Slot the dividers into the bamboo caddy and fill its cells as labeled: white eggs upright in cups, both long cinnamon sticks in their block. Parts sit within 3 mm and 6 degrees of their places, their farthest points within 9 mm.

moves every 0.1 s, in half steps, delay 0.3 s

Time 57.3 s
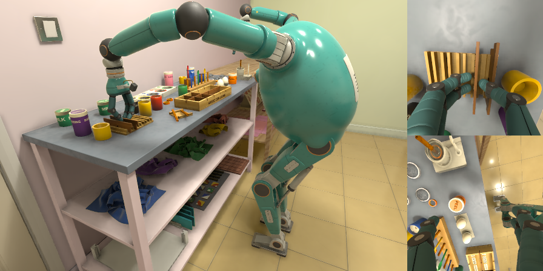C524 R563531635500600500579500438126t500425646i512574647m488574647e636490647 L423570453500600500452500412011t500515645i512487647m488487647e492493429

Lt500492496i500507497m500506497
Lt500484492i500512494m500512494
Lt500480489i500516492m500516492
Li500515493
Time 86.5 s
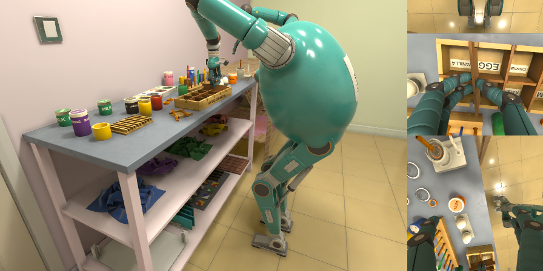C524 R563531635500600500579500438126t500425646i512574647m488574647e636490647 L513565563502600504450505414004t500510646i512485646m488491648e495470497

L500498502504504497500i500513495
L498496502509508491500t500482491
L498496500511512491500
L500498500509512491500
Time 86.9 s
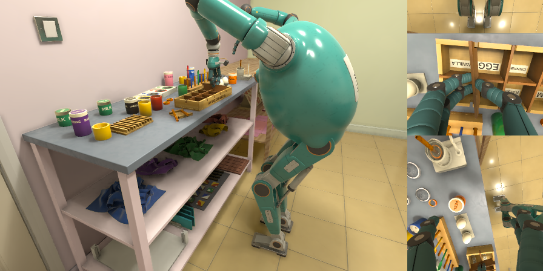C524 R563531635500600500579500438126t500425646i512574647m488574647e636490647 L513565563502600504450505414000t500507644i512489645m488492646e495470497

L500498502509510491500
L500498502509510491500
L500500500509512489500
L498502500509510491500
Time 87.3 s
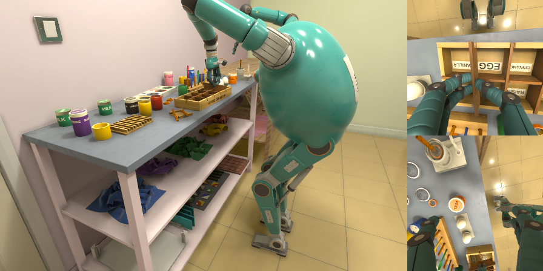C524 R563531635500600500579500438126t500425646i512574647m488574647e636490647 L513565563509599511444514419000t500507644i512489646m488492646e491473492

L500502502505506495500
hold
hold
L500500500
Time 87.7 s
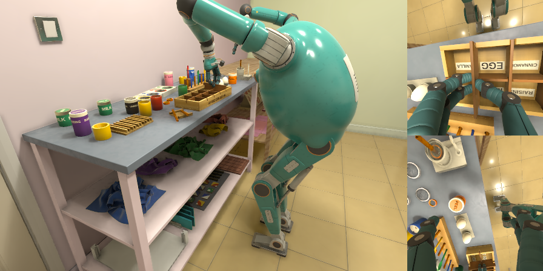C524 R563531635500600500579500438126t500425646i512574647m488574647e636490647 L512565563517597517439524425000t500507644i512489646m488492646e488477487

hold
hold
L500500500502496500500
L500502500502494498500
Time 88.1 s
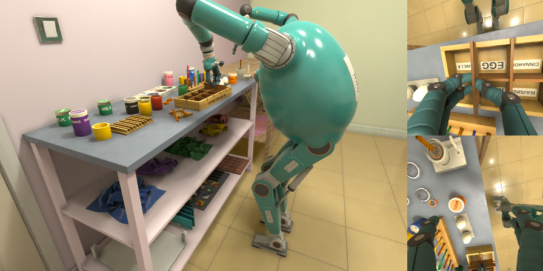C524 R563531635500600500579500438126t500425646i512574647m488574647e636490647 L513565563518597517438525425000t500507644i512489646m488492646e487478487

L500502502
L500504502
L500506502498500498500
L500506502499500496500
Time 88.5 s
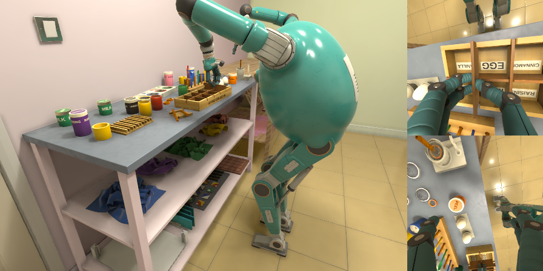C524 R563531635500600500579500438126t500425646i512574647m488574647e636490647 L513565563518597518440525424000t500507644i512489645m488492646e487478487

L500508502499500496500
hold
L500504500498500498500
hold
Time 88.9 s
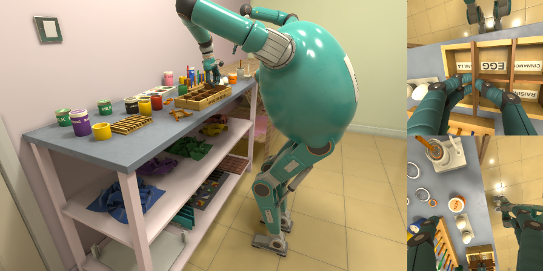C524 R563531635500600500579500438126t500425646i512574647m488574647e636490647 L512565563519597518440526424000t500507644i512489645m488492646e487479487

hold
L500504500498498504500
L502502500495498505500t500483491m500517492
L502502500
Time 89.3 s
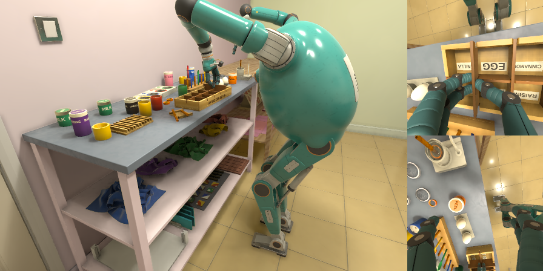C524 R563531635500600500579500438126t500425646i512574647m488574647e636490647 L512565564521596517441526424000t500507644i512489645m488492646e486479487

hold
L498504500
hold
hold
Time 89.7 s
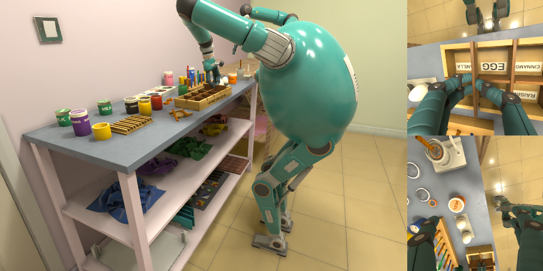C524 R563531635500600500579500438126t500425646i512574647m488574647e636490647 L513566564519597515441524423000t500507644i512489645m488492646e487478489

hold
hold
L500502498
L498502498498500502500
L498502498
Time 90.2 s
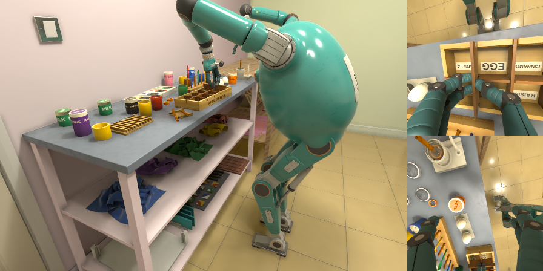C524 R563531635500600500579500438126t500425646i512574647m488574647e636490647 L512566564519597515441524423000t500507644i512489645m488492646e487478489

L498502498498500502500
hold
hold
hold
